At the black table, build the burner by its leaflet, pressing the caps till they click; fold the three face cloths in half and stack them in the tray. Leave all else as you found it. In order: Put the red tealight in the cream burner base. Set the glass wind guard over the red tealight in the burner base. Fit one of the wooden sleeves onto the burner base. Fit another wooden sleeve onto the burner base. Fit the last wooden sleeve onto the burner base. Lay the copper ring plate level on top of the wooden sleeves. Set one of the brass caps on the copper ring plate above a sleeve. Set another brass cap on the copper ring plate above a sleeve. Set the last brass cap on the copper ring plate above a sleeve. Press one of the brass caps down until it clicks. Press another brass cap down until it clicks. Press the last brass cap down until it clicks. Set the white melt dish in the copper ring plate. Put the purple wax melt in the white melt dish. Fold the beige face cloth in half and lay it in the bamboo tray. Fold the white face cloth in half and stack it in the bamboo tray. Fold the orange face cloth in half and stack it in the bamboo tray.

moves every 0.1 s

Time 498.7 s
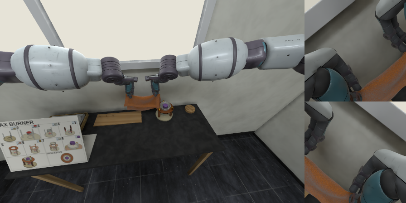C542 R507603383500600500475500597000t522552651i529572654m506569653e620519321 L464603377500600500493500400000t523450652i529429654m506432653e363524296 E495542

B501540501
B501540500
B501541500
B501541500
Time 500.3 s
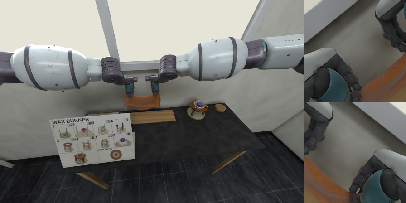C542 R507603383500600500475500597000t522552651i529572654m506569653e620519321 L464603377500600500493500400000t523450652i529429654m506432653e364524296 E495542

B501538501
B501537500
B501537500
R501500500 B501536500
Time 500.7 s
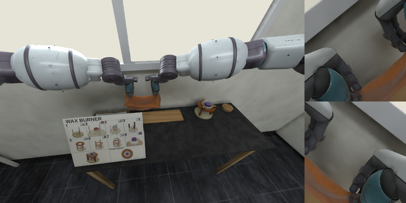C542 R507603383500600500475500597000t522552651i529572654m506569653e620519321 L464603377500600500493500400000t523450652i529429654m506432653e364524296 E495542

B501535500
B501535500
B501534501
B501532501
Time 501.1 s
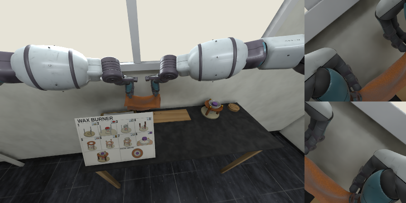C542 R507603383500600500475500597000t522552651i529572654m506569653e620520321 L464603377500600500493500400000t523450652i529429654m506432653e364524296 E495542

B501531500
B500531500
B500529500
B501528500
